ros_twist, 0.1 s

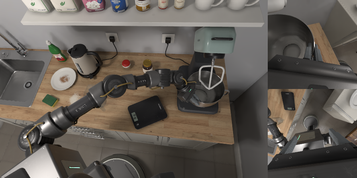R 295 -117 1589, 0 0 -100, 0 -100 0, 110. L 775 -1 1079, 24 -68 -69, -96 -27 -7, 8. Camera 378 -117 1956, 18 41 -89, 79 -60 -12

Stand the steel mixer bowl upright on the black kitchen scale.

right_twist: {linear: {x: 0.000, y: 0.000, z: 0.000}, angular: {x: 0.00, y: 0.00, z: 0.00}}
right_gripper: {position: 0.110}
left_twist: {linear: {x: 0.000, y: 0.000, z: 0.000}, angular: {x: 0.00, y: 0.00, z: 0.00}}
left_gripper: {position: 0.000}
